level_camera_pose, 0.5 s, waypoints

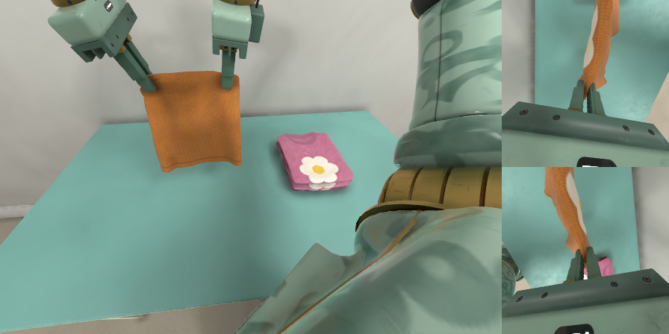R -45 131 341, -18 96 23, -5 -24 97, 8. L -194 132 330, 16 96 24, 5 23 -97, 8. Base. Head -41 49. Camera 451, 0 75 66, 100 0 0
R489533335482596523495476597008 L451533333516596524505523403008 B500500500 E500500

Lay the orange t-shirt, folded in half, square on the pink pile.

R489533335482596523495476597005 L452533333516596524505524403006 B456464366
